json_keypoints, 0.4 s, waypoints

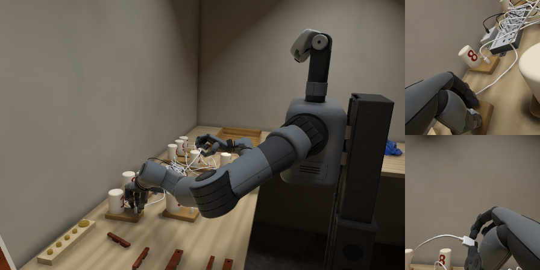R 507 -164 187, 63 63 -46, 69 -19 70, 4, tips 17 31 107, 25 58 109, 6 45 64, -14 43 56. L 626 155 47, 14 -2 -99, -82 55 -13, 18, tips 17 -30 123, 25 -63 125, 6 -64 125, -13 -41 65. Base. Camera 76 1051 607, 31 -91 -26, -94 -33 3
{"right": {"points": [431.0, -238.9, 241.8, 498.4, -161.3, 178.6, 514.7, -165.7, 195.1], "thumb": [17.0, 31.3, 107.1], "index": [24.9, 58.1, 108.9], "middle": [5.6, 44.8, 63.7], "ring": [-13.5, 42.6, 56.5]}, "left": {"points": [609.4, 157.8, 165.8, 610.9, 165.4, 44.5, 641.8, 144.5, 49.5], "thumb": [17.0, -29.8, 123.4], "index": [25.0, -63.5, 125.1], "middle": [5.6, -64.5, 124.6], "ring": [-13.2, -41.1, 64.8]}, "base": [0.0, 0.0, 0.000]}

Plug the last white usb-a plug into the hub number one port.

{"right": {"points": [431.1, -238.9, 241.4, 499.6, -161.6, 179.5, 513.5, -165.4, 193.4], "thumb": [18.1, 40.6, 103.2], "index": [24.0, 48.0, 103.0], "middle": [5.6, 44.9, 63.7], "ring": [-13.4, 42.7, 56.4]}, "left": {"points": [609.6, 157.9, 177.4, 609.8, 166.4, 56.0, 643.3, 143.8, 61.3], "thumb": [17.1, -28.0, 123.5], "index": [24.9, -66.2, 124.6], "middle": [5.6, -65.7, 124.4], "ring": [-13.3, -40.7, 66.2]}, "base": [-0.1, 0.0, 0.000]}
